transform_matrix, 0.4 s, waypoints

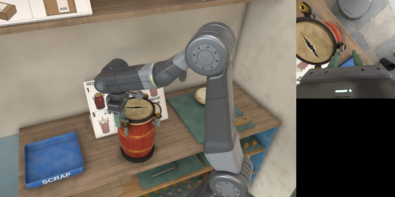R 496 115 299, 0 0 -100, -56 83 0, 42. Base. Camera -112 510 967, 59 -52 -62, -66 -75 0
matrix: -0.827 -0.562 0.001 0.496 -0.562 0.827 -0.001 0.115 0.000 -0.002 -1.000 0.299; gripper: 0.042
base: 0.000 0.000 0.000

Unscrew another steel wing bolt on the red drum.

matrix: -0.835 -0.549 -0.002 0.490 -0.549 0.835 0.001 0.100 0.001 0.002 -1.000 0.298
